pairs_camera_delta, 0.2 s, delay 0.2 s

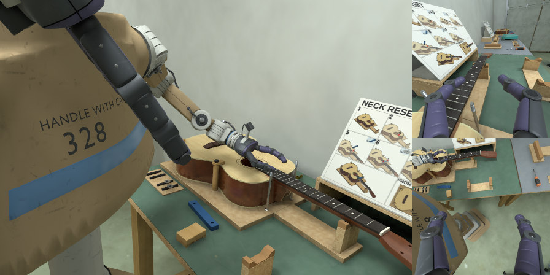R -58 -26 280, 39 66 64, 49 44 -75, 126, tips 0 -74 146, 0 74 147. L 219 82 963, 76 44 -48, -62 28 -73, 63, tips 0 40 146, 0 -39 146. Base. Camera 612, 4 -94 -35

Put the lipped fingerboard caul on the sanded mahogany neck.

R: position x=+0 y=+2 z=-3 rotation rx=+0.1 ry=+0.0 rz=-0.1 | L: position x=+0 y=+0 z=-3 grip=-1 thumb thumb_x=+0 thumb_y=+1 thumb_z=+0 index index_x=+0 index_y=+0 index_z=+0 | base forward=+33 left=-83 turn_left=+12.4
